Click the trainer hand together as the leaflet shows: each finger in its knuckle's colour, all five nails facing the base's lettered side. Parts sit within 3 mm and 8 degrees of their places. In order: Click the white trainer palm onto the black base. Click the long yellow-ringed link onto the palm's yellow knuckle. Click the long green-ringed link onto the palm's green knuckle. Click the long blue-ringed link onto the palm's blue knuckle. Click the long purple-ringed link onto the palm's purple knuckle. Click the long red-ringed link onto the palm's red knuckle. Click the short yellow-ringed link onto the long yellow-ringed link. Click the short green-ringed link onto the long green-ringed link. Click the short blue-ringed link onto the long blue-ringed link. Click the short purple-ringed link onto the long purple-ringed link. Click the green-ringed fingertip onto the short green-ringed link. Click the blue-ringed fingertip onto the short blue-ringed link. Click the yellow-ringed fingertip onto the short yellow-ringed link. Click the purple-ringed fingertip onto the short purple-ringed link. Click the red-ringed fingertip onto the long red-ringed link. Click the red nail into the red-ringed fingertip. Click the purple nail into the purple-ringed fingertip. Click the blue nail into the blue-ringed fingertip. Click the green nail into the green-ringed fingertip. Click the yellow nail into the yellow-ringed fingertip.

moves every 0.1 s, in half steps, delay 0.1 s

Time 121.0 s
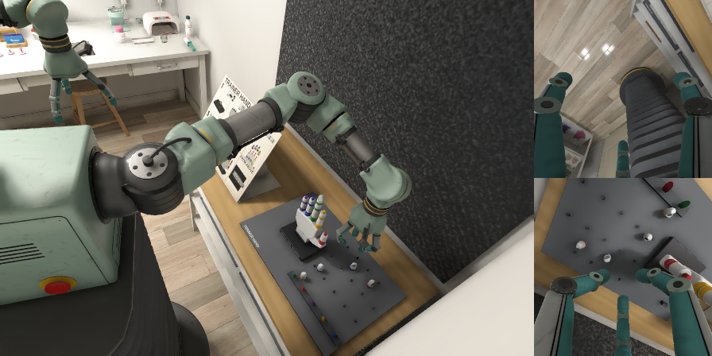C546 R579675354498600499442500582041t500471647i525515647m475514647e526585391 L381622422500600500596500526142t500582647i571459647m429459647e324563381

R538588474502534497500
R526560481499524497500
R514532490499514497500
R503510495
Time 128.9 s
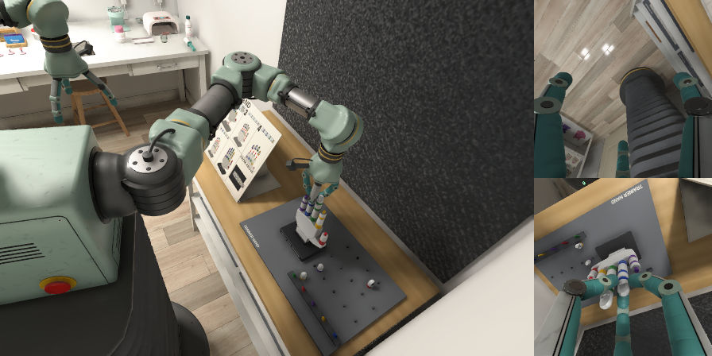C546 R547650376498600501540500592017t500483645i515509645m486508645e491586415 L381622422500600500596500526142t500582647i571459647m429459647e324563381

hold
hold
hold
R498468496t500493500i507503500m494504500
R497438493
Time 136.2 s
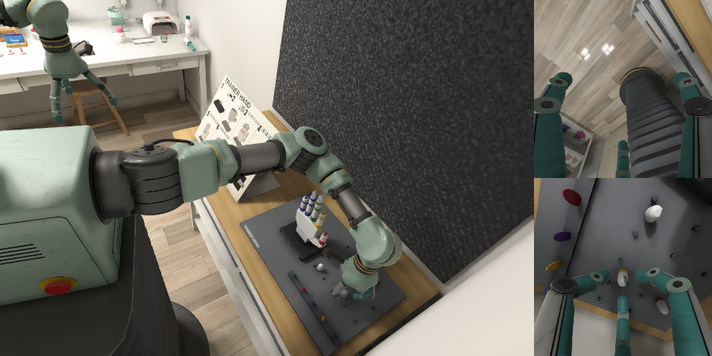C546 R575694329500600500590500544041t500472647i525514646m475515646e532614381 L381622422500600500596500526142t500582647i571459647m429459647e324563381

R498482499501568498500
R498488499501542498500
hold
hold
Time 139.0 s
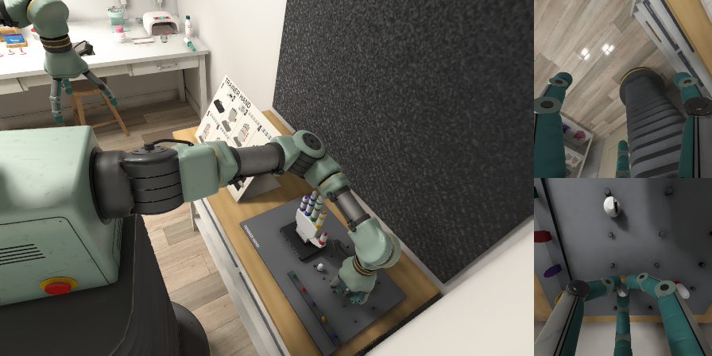C546 R574695329500600500600500503009t500488645i511506645m488507645e532616381 L381622422500600500596500526142t500582647i571459647m429459647e324563381

R483432527500426500500
R479434532502424501500
R481436533502424501500
R479436532502424501500
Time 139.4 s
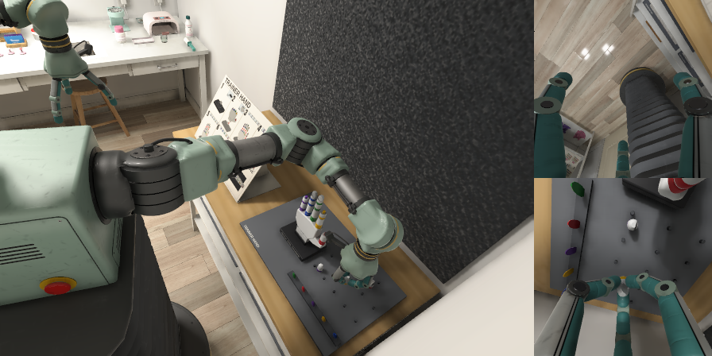C546 R572684334500600500592500540009t500488645i511506645m488507645e529611387 L381622422500600500596500526142t500582647i571459647m429459647e324563381

R479436532500422500500
R479434532500422500500
R479434532500422500500
R479434532500424500500
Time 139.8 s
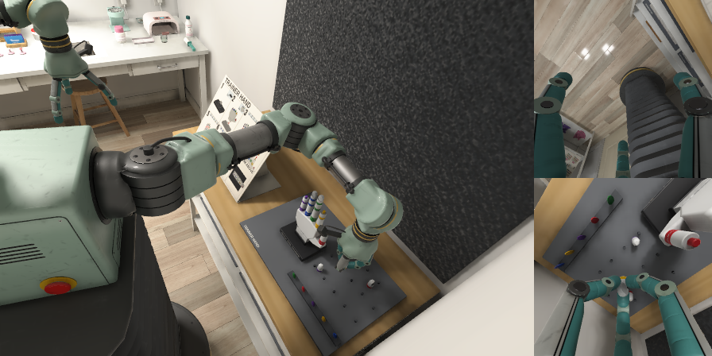C546 R569673339500600500565500576009t500488645i511506645m488507645e525604392 L381622422500600500596500526142t500582647i571459647m429459647e324563381

R479436532500424500500
R479436532500424500500
R478436534502424501500
R478436534501424503500
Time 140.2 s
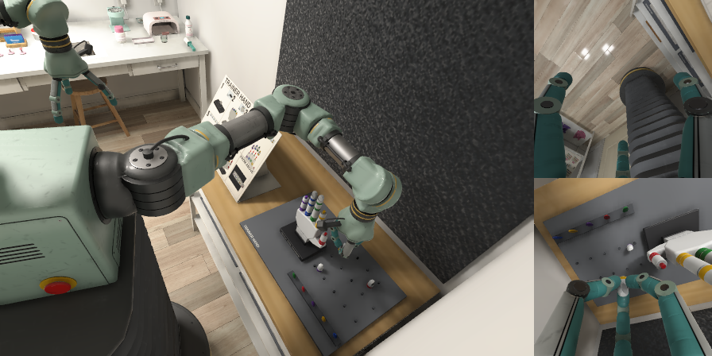C546 R565663345500600500526500597009t500488645i511506645m488507645e520595398 L381622422500600500596500526142t500582647i571459647m429459647e324563381

R477438535499424502500
R476440537500422500500
R474444540500422500500
R471454545500422500500
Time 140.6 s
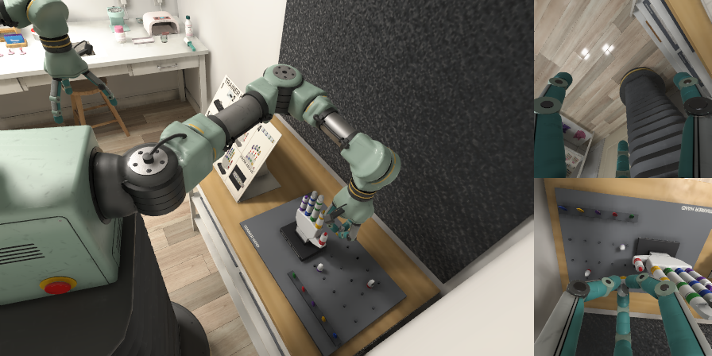C546 R562652352500600500482500598009t500488645i511506645m488507645e514585402 L381622422500600500596500526142t500582647i571459647m429459647e324563381

R468466553500424500500
R467482555500430500500
R468498553502442501500
R474506540502458501500
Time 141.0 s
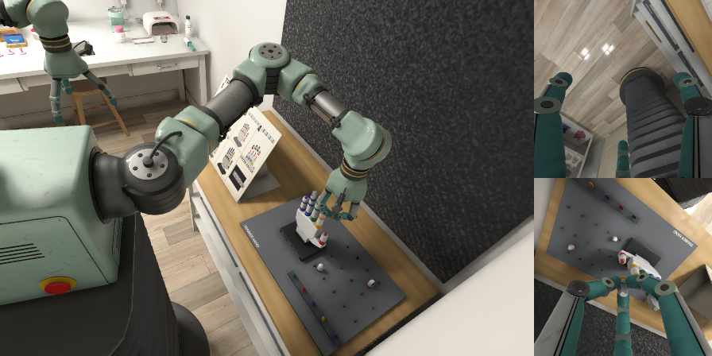C546 R557646360500600500441500581009t500488645i511506645m488507645e506576406 L381622422500600500596500526142t500582647i571459647m429459647e324563381

hold
R493500507500490500500
hold
Ri463481466
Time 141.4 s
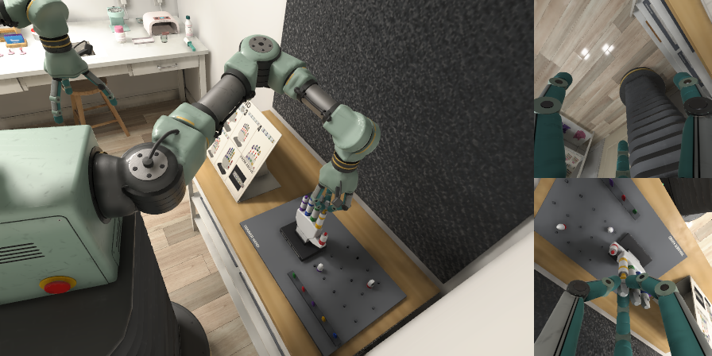C546 R554647366500600500427500569009t500488645i511506645m488507645e501574408 L381622422500600500596500526142t500582647i571459647m429459647e324563381

hold
hold
R499500494
R498504492501500503500
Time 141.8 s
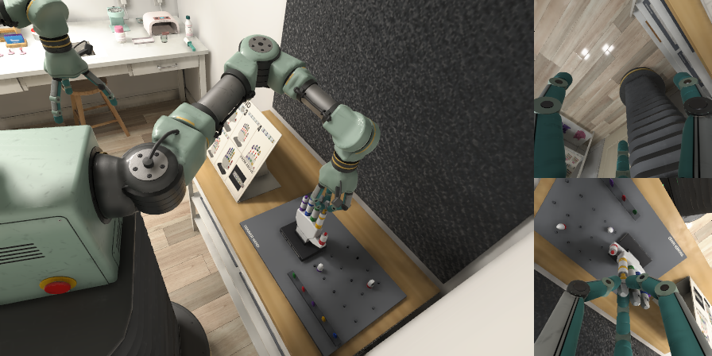C546 R554648366500600500427500568009t500488645i511507645m488507645e501574408 L381622422500600500596500526142t500582647i571459647m429459647e324563381

R498506492
hold
R498502499
R499502502
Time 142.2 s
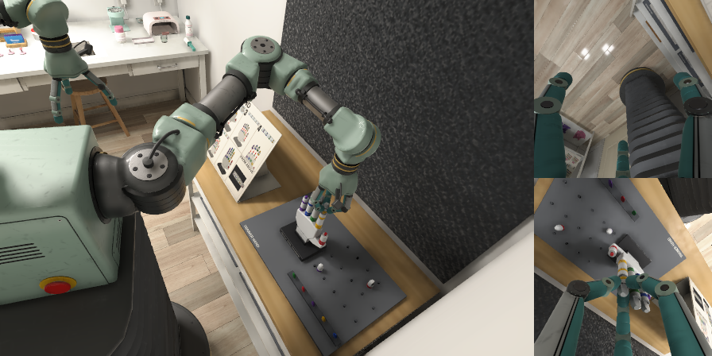C546 R554649365498600500427499568009t500488645i511507645m488507645e502574408 L381622422500600500596500526142t500582647i571459647m429459647e324563381

R499506502
R498508499
R498512499
R498514499
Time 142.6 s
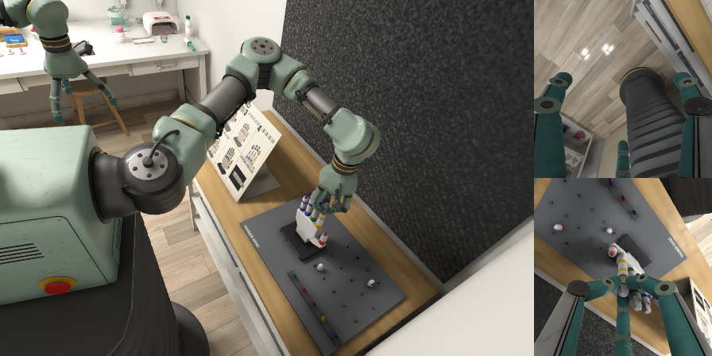C546 R554649366499600500427499568009t500488645i510507645m488507645e502575408 L381622422500600500596500526142t500582647i571459647m429459647e324563381

R498518499
R498520499
R498524499
R498520499
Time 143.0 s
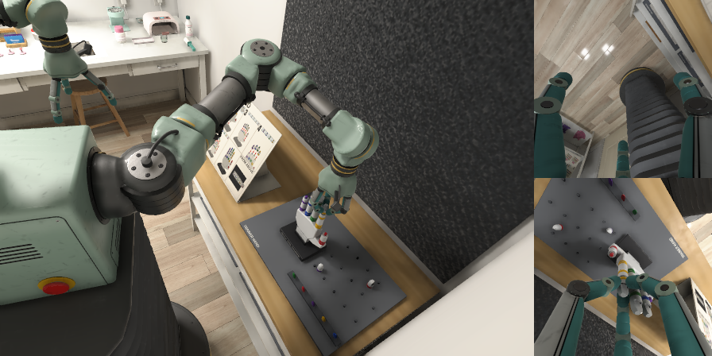C546 R554651366499600500427499568009t500488645i510507645m488507645e502577408 L381622422500600500596500526142t500582647i571459647m429459647e324563381

R499498497500500500500t500529479i464479466
hold
R500498500
hold
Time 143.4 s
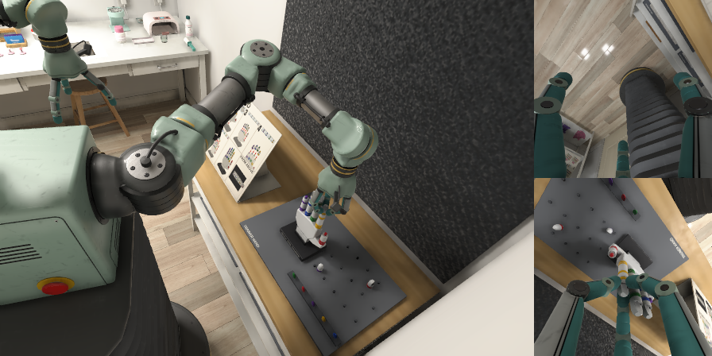C546 R554651366499600500427500568009t500489645i511507645m488507645e502577408 L381622422500600500596500526142t500582647i571459647m429459647e324563381

hold
hold
Rt500528480i465480468m534480469
R498498499t500515492i481489488m519489488
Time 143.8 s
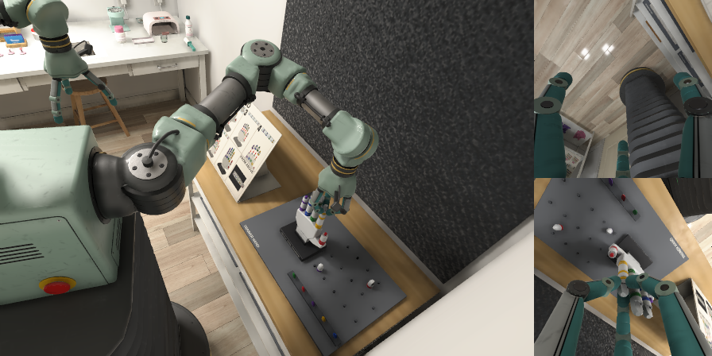C546 R554651366499600499427500568009t500489645i511506645m488507645e502577408 L381622422500600500596500526142t500582647i571459647m429459647e324563381

Rt500499500i499500500m501500500
R498496499t500498500i501501500m499501500
Rt500498500i502501500m498501500
R498496499t500497499i502501499m497502499
Rt500495500i505503500m495503500
R498494496t500493501i506504501m495503501
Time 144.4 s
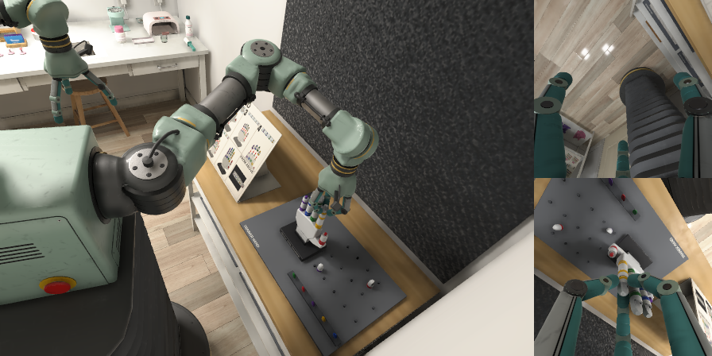C546 R554651366499600499427500568016t500485645i514508645m486509645e502576408 L381622422500600500596500526142t500582647i571459647m429459647e324563381

R498494496i505503501
hold
Rm499500501
hold
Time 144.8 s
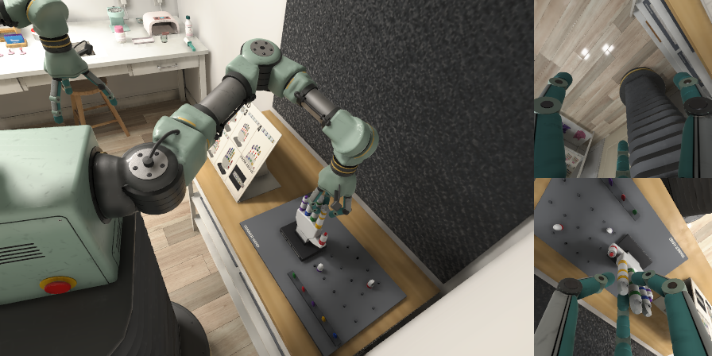C546 R554651366499600500427500568028t500478646i519511646m481511646e502576408 L381622422500600500596500526142t500582647i571459647m429459647e324563381

hold
R499472497t500493500i506503500m494503500
R499446494
R501432487500496500500
R505438477501488498500
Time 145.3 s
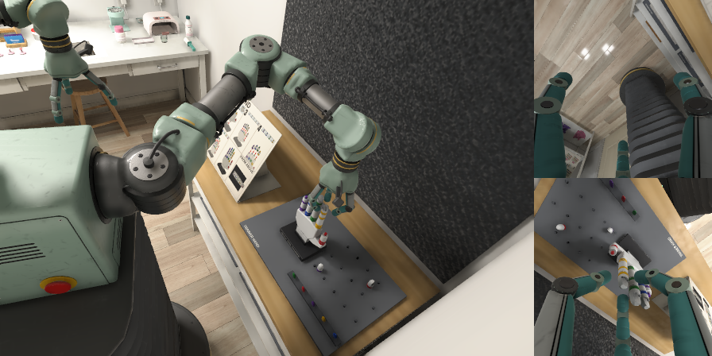C546 R554646366499600500427500568039t500472646i524514646m476513646e501574408 L381622422500600500596500526142t500582647i571459647m429459647e324563381

R510458466502470497500
R512476460503452492500
R512492455503440492500
R511504457502434489500
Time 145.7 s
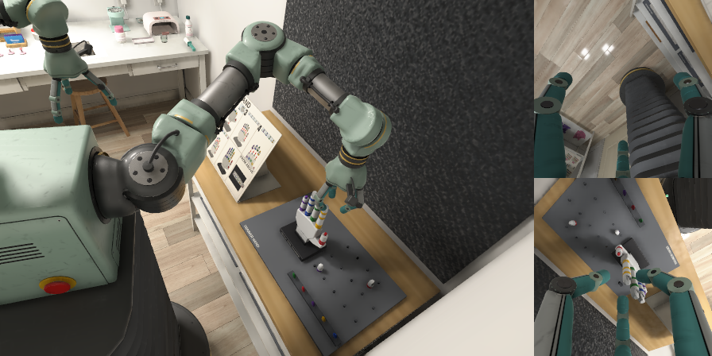C546 R556639361501600501416501554042t500471646i525514646m475514646e503566404 L381622422500600500596500526142t500582647i571459647m429459647e324563381

R510514459504434491500
R509522463506434490500
R507528467506434490500
R508532469506434490500
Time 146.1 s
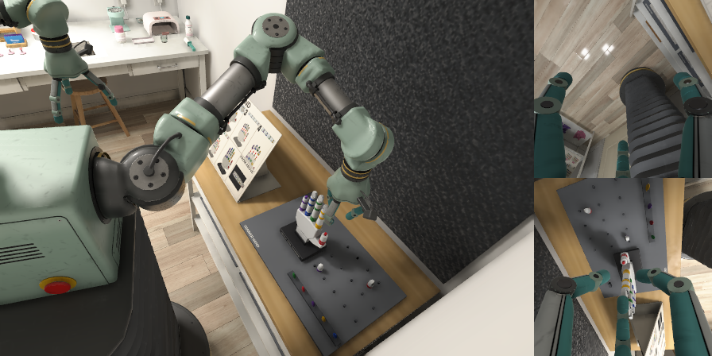C546 R558642354506600505402505518042t500471646i525514646m475514646e508560399 L381622422500600500596500526142t500582647i571459647m429459647e324563381

R506536473507434493500
R505536477509434494500
R503538481509438494500
R504542483508446495500
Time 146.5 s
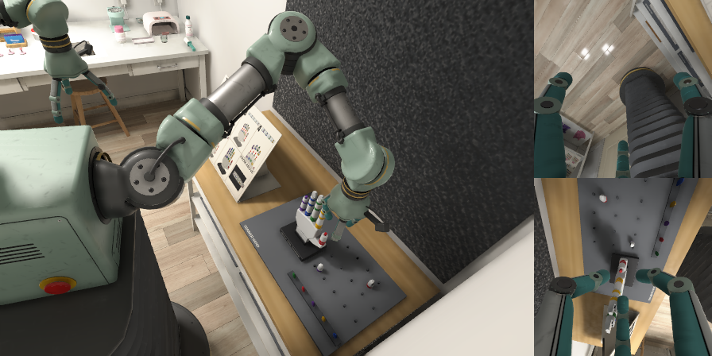C546 R559648351507599512402509480042t500471646i525514646m475514646e515556391 L381622422500600500596500526142t500582647i571459647m429459647e324563381

R503558485505464496500
R501576487
R502598489
R501616491
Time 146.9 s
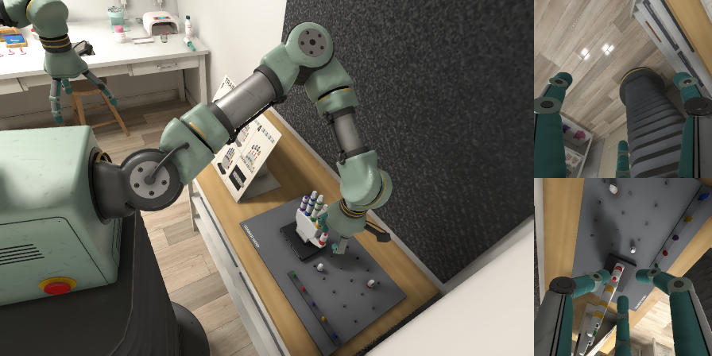C546 R560659349506599516409512461042t500471646i525514646m475514646e522558384 L381622422500600500596500526142t500582647i571459647m429459647e324563381

R502626494
R499624494
R498608496
R497584498
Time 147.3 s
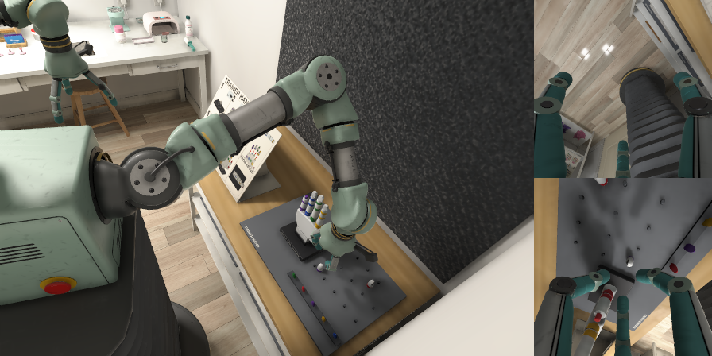C546 R560680348506599516409511461042t500471646i525514646m475514646e531570380 L381622422500600500596500526142t500582647i571459647m429459647e324563381

R497550498
R498522499
R499504497
hold
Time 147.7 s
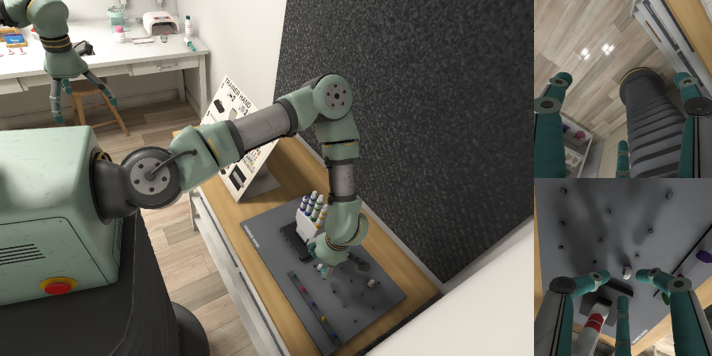C546 R560689348506599516409512461042t500471646i525514646m475514646e535577377 L381622422500600500596500526142t500582647i571459647m429459647e324563381

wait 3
R497518498t500503500i497498500m504498500
R497540498500498500500t500511500i490495500m510494500
R497554498i490495500m510494500
R499552497t500511500i490494500m511494500
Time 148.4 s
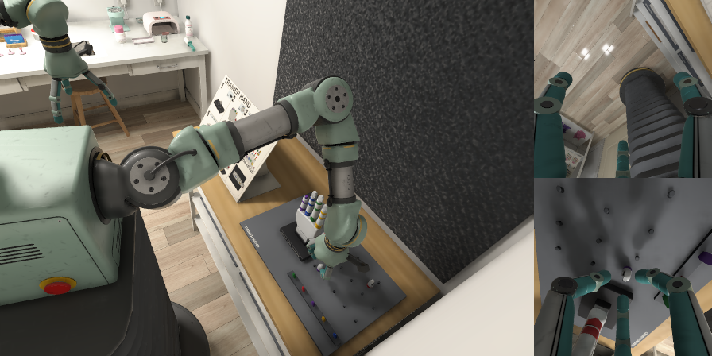C546 R560692348506599516409512461035t500474646i523513646m478513647e536579376 L381622422500600500596500526142t500582647i571459647m429459647e324563381

R499534497t500503499i495497498m506497498
Rt500514493i482489489m519489489
Rt500502500i497498499m503498499
Rt500514494i483490491m518490490
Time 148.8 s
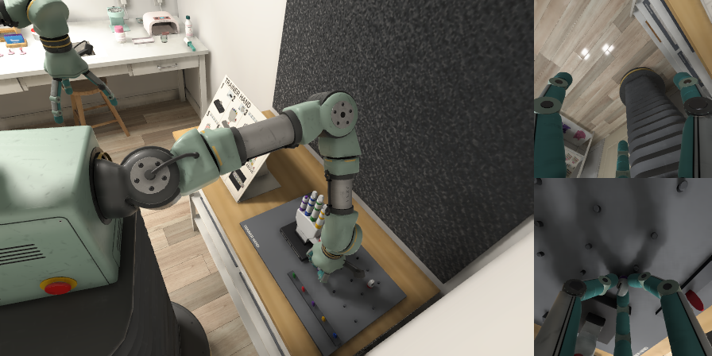C546 R560699348506599516409512460013t500484645i513507645m488507645e539583373 L381622422500600500596500526142t500582647i571459647m429459647e324563381

Rt500525485i470483477m530483475
Rt500531477i464480466m537479464
Rt500529479i466481469m535480467
Rt500528481i467481471m533481469
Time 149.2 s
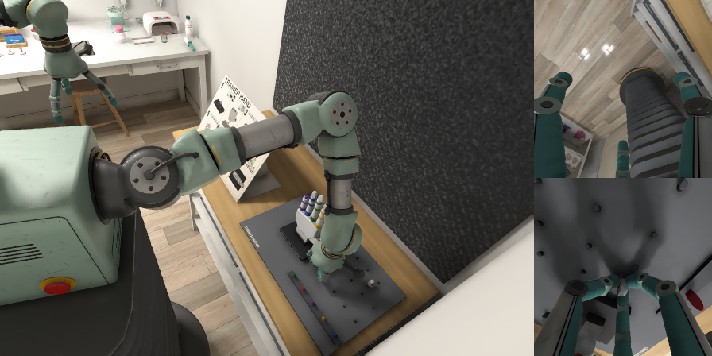C546 R560699348506599516409512460010t500486645i511506645m490506645e539583373 L381622422500600500596500526142t500582647i571459647m429459647e324563381

Ri467481470m534480468
Rt500528481i466480469m535480467
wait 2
R498468499e491482511
R498436499e478462526
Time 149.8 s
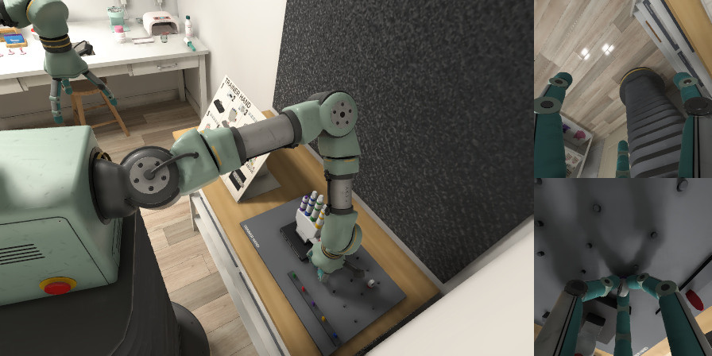C546 R560699348506599516409512460009t500487644i511507644m490506645e539583373 L381622422500600500596500526142t500582647i571459647m429459647e324563381

R499396497497500501500e461438542
R502378494494500501500
R521390475491500503500
R541420455490500505500
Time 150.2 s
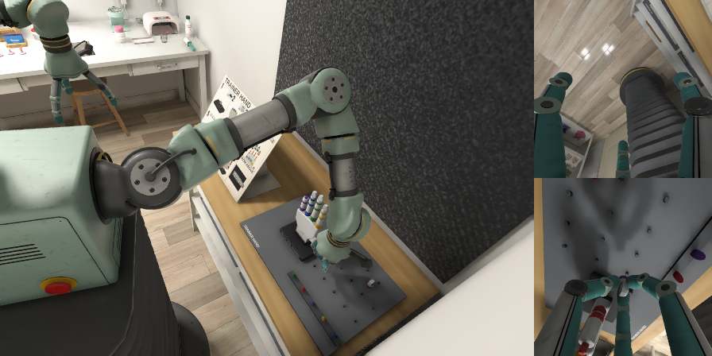C546 R560683348506599514409511460009t500487644i511507644m490506645e534574378 L381622422500600500596500526142t500582647i571459647m429459647e324563381

R560484436490500505500
R568542427490500505500
R568584427490500505500
R561598435491500503500
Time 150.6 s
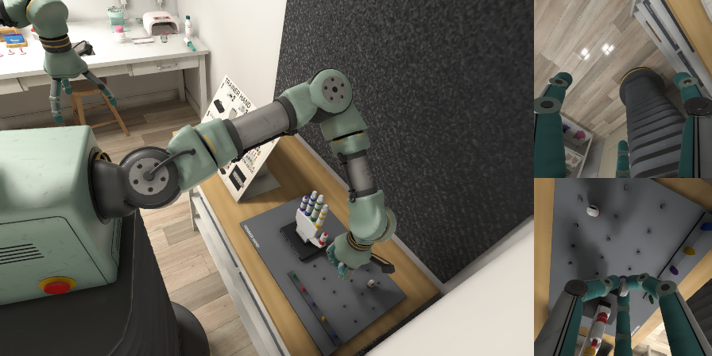C546 R570681338502600508409505459009t500487644i511507644m490506645e535575376 L381622422500600500596500526142t500582647i571459647m429459647e324563381

R544594454
R523582475496502500500
R506552490
hold
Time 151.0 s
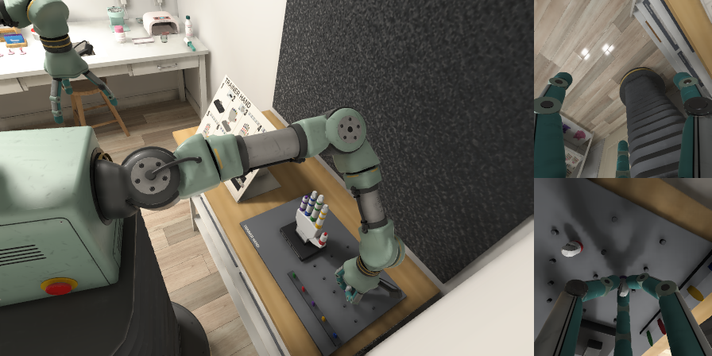C546 R577697330500600504409502460009t500487644i511507644m490506645e543588365 L381622422500600500596500526142t500582647i571459647m429459647e324563381

R498504499m534479466
hold
hold
hold
Rt500515492i481489487m520488486
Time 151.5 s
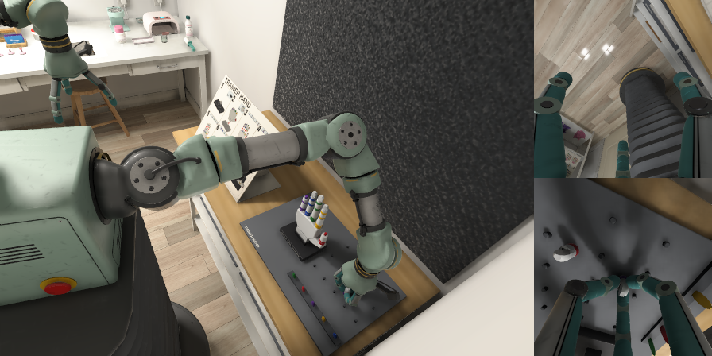C546 R577699331501600503408502460009t500487644i511507644m490506645e544589364 L381622422500600500596500526142t500582647i571459647m429459647e324563381

R498496496t500500501i499500500m501500500
R499494497t500499500i501501500m499501500
R499494497t500498500i502501500m498501500
R498494499t500497499i502501499m498501499
